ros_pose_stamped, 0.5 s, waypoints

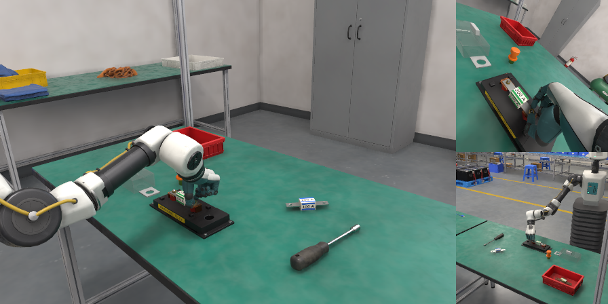R 577 -386 41, 3 15 -99, 98 18 6, 3, tips 17 34 106, 19 60 108, 6 43 72, -10 40 63, -21 39 57. Base. Camera -122 -950 513, 78 51 -35, 53 -84 -4
pose: {position: {x: 0.5770, y: -0.3865, z: 0.0409}, orientation: {x: -0.639, y: -0.766, z: -0.066, w: 0.036}}
gripper: {position: 0.0030}
thumb: {thumb_x: 0.0169, thumb_y: 0.0338, thumb_z: 0.1061}
index: {index_x: 0.0192, index_y: 0.0603, index_z: 0.1078}
middle: {middle_x: 0.0064, middle_y: 0.0434, middle_z: 0.0724}
ring: {ring_x: -0.0097, ring_y: 0.0402, ring_z: 0.0626}
little: {little_x: -0.0213, little_y: 0.0387, little_z: 0.0567}
base: {forward: 0.0000, left: 0.0000, turn_left: 0.000}

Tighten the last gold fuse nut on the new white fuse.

pose: {position: {x: 0.5806, y: -0.3862, z: 0.0413}, orientation: {x: -0.388, y: -0.919, z: -0.077, w: 0.012}}
gripper: {position: 0.0000}
thumb: {thumb_x: 0.0176, thumb_y: 0.0387, thumb_z: 0.1048}
index: {index_x: 0.0190, index_y: 0.0533, index_z: 0.1058}
middle: {middle_x: 0.0064, middle_y: 0.0438, middle_z: 0.0725}
ring: {ring_x: -0.0098, ring_y: 0.0404, ring_z: 0.0639}
little: {little_x: -0.0210, little_y: 0.0397, little_z: 0.0584}
base: {forward: 0.0000, left: -0.0001, turn_left: 0.000}
